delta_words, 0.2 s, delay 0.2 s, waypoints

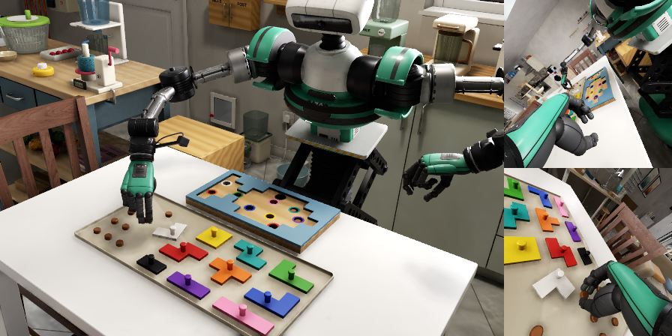R -244 683 1049, -1 100 -1, 2 -1 -100, 11, tips 15 34 125, 24 59 126, 6 61 126, -10 41 63, -22 39 57. L 413 573 1010, -27 96 10, 89 28 -37, 26, tips 15 -26 124, 23 -67 125, 6 -67 125, -10 -40 67, -21 -39 60. Base. Camera 737, 1 46 89, 100 -3 0

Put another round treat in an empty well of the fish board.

R right 89 up 19 away 45 ccw 14 close 11t500505499i500498499m500498499r500500500l500500500 L right 0 tipaway 0 open 1t500500500i500500500m500500500r500500500l500500499 B500500500
